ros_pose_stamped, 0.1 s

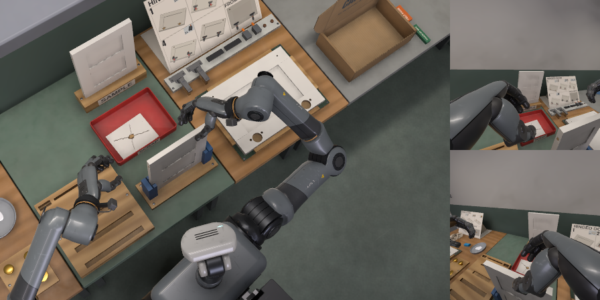R 378 -252 380, 3 63 -78, 100 -4 0, 45, tips 17 16 124, 26 77 125, 6 77 125, -15 77 121. L 435 -12 374, -3 -71 -70, -98 18 -13, 35, tips 17 -21 123, 26 -72 125, 6 -73 124, -15 -72 120. Base. Camera -44 216 1929, 19 -30 -94, -70 -71 8
right_pose: {position: {x: 0.3782, y: -0.2518, z: 0.3802}, orientation: {x: -0.681, y: -0.652, z: -0.241, w: 0.230}}
right_gripper: {position: 0.0449}
right_thumb: {thumb_x: 0.0169, thumb_y: 0.0158, thumb_z: 0.1239}
right_index: {index_x: 0.0263, index_y: 0.0772, index_z: 0.1249}
right_middle: {middle_x: 0.0056, middle_y: 0.0772, middle_z: 0.1245}
right_ring: {ring_x: -0.0153, ring_y: 0.0773, ring_z: 0.1206}
left_pose: {position: {x: 0.4352, y: -0.0119, z: 0.3739}, orientation: {x: 0.572, y: -0.724, z: 0.291, w: 0.252}}
left_gripper: {position: 0.0353}
left_thumb: {thumb_x: 0.0170, thumb_y: -0.0206, thumb_z: 0.1231}
left_index: {index_x: 0.0258, index_y: -0.0722, index_z: 0.1249}
left_middle: {middle_x: 0.0056, middle_y: -0.0726, middle_z: 0.1244}
left_ring: {ring_x: -0.0149, ring_y: -0.0722, ring_z: 0.1205}
base: {forward: 0.0000, left: 0.0000, turn_left: 0.000}

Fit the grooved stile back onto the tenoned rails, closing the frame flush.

right_pose: {position: {x: 0.3645, y: -0.2849, z: 0.4001}, orientation: {x: -0.680, y: -0.653, z: -0.241, w: 0.230}}
right_gripper: {position: 0.0453}
right_thumb: {thumb_x: 0.0170, thumb_y: 0.0154, thumb_z: 0.1240}
right_index: {index_x: 0.0259, index_y: 0.0775, index_z: 0.1249}
right_middle: {middle_x: 0.0056, middle_y: 0.0773, middle_z: 0.1245}
right_ring: {ring_x: -0.0152, ring_y: 0.0775, ring_z: 0.1206}
left_pose: {position: {x: 0.4349, y: -0.0124, z: 0.3739}, orientation: {x: 0.573, y: -0.724, z: 0.290, w: 0.251}}
left_thumb: {thumb_x: 0.0171, thumb_y: -0.0210, thumb_z: 0.1233}
left_index: {index_x: 0.0256, index_y: -0.0724, index_z: 0.1249}
left_middle: {middle_x: 0.0056, middle_y: -0.0720, middle_z: 0.1244}
left_ring: {ring_x: -0.0153, ring_y: -0.0722, ring_z: 0.1204}
